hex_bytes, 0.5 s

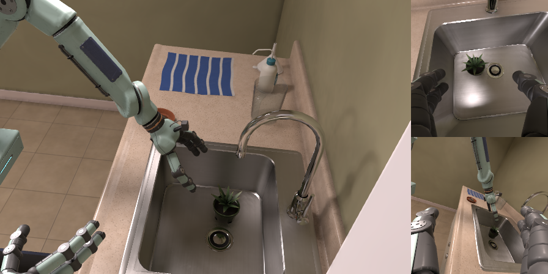R -245 680 456, 27 7 96, 90 -37 -23, 152, tips 0 -92 177, 15 90 178, -15 90 178. L 35 822 806, 64 76 -9, -14 0 -99, 130, tips 0 77 177, 15 -76 178, -15 -76 179. Camera 1055, 5 66 75, 100 -8 0

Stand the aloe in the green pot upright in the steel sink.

8008007FF800800800000800800800800800800800800800885828689800800800256800800800800800800800800800
